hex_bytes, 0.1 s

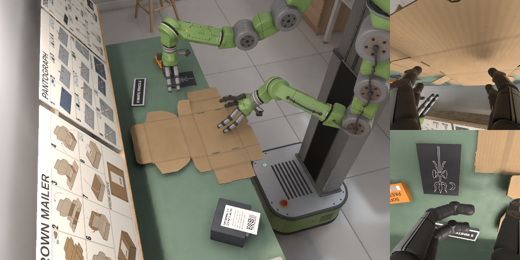R -131 1041 1216, -9 100 4, 26 6 -96, 66, tips 18 21 114, 18 103 129, -18 104 128, -18 17 119. L 105 1072 1004, -76 65 6, -10 -1 -100, 126, tips 19 72 147, 18 -72 147, -18 -73 147, -18 73 147. Base. Camera 1919, -1 76 65, 100 1 0

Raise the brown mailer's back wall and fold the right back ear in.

8008008008008008007A28008008008008008008008008008008008008047FF7F8800800800000800800800800800800800800800800800800800800800
